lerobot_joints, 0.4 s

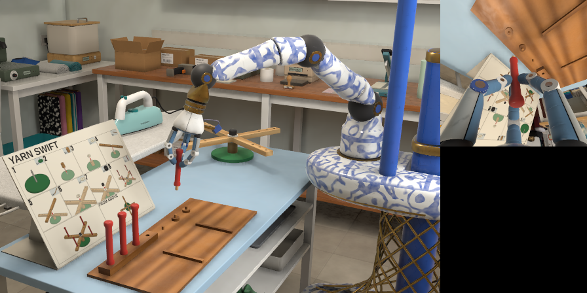R joints -65 49 -23 62 21 55 -69, 460 531 958, 19 24 -95, -38 91 15, 11, tips 0 -11 146, 14 9 146, -11 7 146. Torso joints 503. Base. Camera -319 1783 1465, 44 -85 -30, -89 -46 2
{"j1.pos": -65.1, "j2.pos": 48.6, "j3.pos": -23.3, "j4.pos": 62.0, "j5.pos": 20.6, "j6.pos": 55.0, "j7.pos": -69.0, "grip.pos": 7, "thumb_x.pos": 0.0, "thumb_y.pos": -11.4, "thumb_z.pos": 146.2, "index_x.pos": 13.5, "index_y.pos": 8.7, "index_z.pos": 146.4, "middle_x.pos": -10.6, "middle_y.pos": 6.6, "middle_z.pos": 145.8, "t1.pos": 503.4, "forward.pos": 0.0, "left.pos": 0.0, "turn_left.pos": 0.0}

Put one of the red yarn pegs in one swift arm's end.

{"j1.pos": -60.8, "j2.pos": 38.1, "j3.pos": -27.3, "j4.pos": 76.1, "j5.pos": 20.6, "j6.pos": 53.5, "j7.pos": -70.0, "grip.pos": 0, "thumb_x.pos": 0.0, "thumb_y.pos": 5.8, "thumb_z.pos": 136.1, "index_x.pos": -8.6, "index_y.pos": -6.4, "index_z.pos": 130.4, "middle_x.pos": 7.5, "middle_y.pos": -1.3, "middle_z.pos": 134.8, "t1.pos": 503.2, "forward.pos": 0.0, "left.pos": 0.0, "turn_left.pos": 0.0}
